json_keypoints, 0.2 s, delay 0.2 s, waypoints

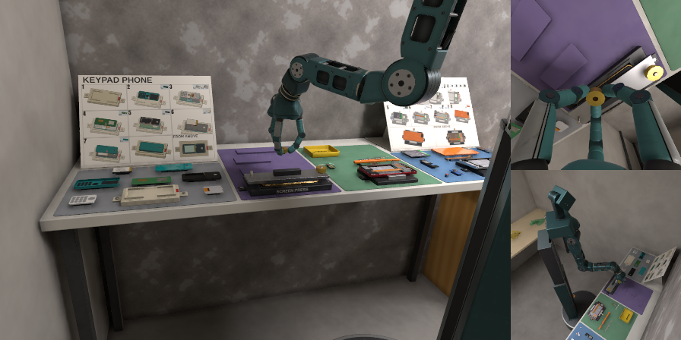R 429 -132 898, -1 0 -100, -87 48 1, 24, tips 0 -20 152, 18 10 152, -18 10 152. Base. Camera 82 758 1198, 41 -84 -36, -89 -45 3
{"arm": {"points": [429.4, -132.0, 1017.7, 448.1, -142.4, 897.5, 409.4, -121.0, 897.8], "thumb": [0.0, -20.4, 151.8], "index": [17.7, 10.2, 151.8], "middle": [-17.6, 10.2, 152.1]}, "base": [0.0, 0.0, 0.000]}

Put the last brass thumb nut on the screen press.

{"arm": {"points": [461.5, -53.0, 1021.6, 475.8, -56.0, 901.6, 447.0, -47.8, 901.7], "thumb": [0.0, -13.7, 149.1], "index": [11.1, 5.4, 148.2], "middle": [-9.7, 4.2, 148.3]}, "base": [-0.9, 0.0, 0.000]}
